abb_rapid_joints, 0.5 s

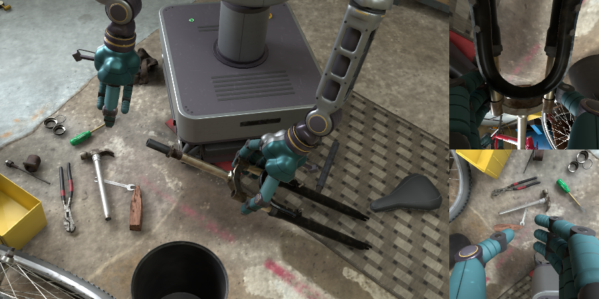R joints 89 87 26 112 21 -54 77, 289 -474 318, 11 -20 -97, -97 17 -15, 46, tips 0 -38 232, 37 36 234, 0 36 235, -37 36 234. L joints 3 113 -10 54 44 24 126, 556 -98 215, -10 -45 -89, 97 -24 2, 116, tips 0 77 232, 37 -66 235, 0 -67 234, -37 -74 234. Torso joints 22. Camera 1372 -421 1402, -62 18 -76, 20 98 7
T_ROB_R: MoveAbsJ [88.5,87.5,26.4,111.8,21.2,-54.2,76.7], vmax, fine, tool0;
T_ROB_R: g_MoveTo 45.8;
T_ROB_R: Set_thumb [0.0,-38.3,232.1];
T_ROB_R: Set_index [36.8,35.7,234.4];
T_ROB_R: Set_middle [0.0,35.8,234.8];
T_ROB_R: Set_ring [-36.8,35.7,234.4];
T_ROB_L: MoveAbsJ [3.0,113.5,-9.6,54.0,43.5,23.7,125.5], vmax, fine, tool0;
T_ROB_L: g_MoveTo 116.2;
T_ROB_L: Set_thumb [0.0,77.3,231.7];
T_ROB_L: Set_index [36.8,-66.0,234.5];
T_ROB_L: Set_middle [0.0,-67.2,234.4];
T_ROB_L: Set_ring [-36.8,-73.7,234.2];
Set_torso [22.2];

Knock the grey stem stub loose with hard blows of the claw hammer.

T_ROB_R: MoveAbsJ [83.2,88.7,30.2,121.4,20.2,-70.7,81.8], vmax, fine, tool0;
T_ROB_R: g_MoveTo 46.1;
T_ROB_R: Set_thumb [0.0,-38.4,232.0];
T_ROB_R: Set_index [36.9,35.8,234.4];
T_ROB_R: Set_middle [0.0,36.0,234.7];
T_ROB_R: Set_ring [-36.9,35.8,234.4];
T_ROB_L: MoveAbsJ [2.6,112.7,-9.7,55.0,43.6,23.7,125.9], vmax, fine, tool0;
T_ROB_L: g_MoveTo 101.3;
T_ROB_L: Set_thumb [0.0,57.9,231.3];
T_ROB_L: Set_index [36.9,-57.8,234.2];
T_ROB_L: Set_middle [0.0,-57.8,234.1];
T_ROB_L: Set_ring [-36.9,-62.4,234.0];
Set_torso [23.0];
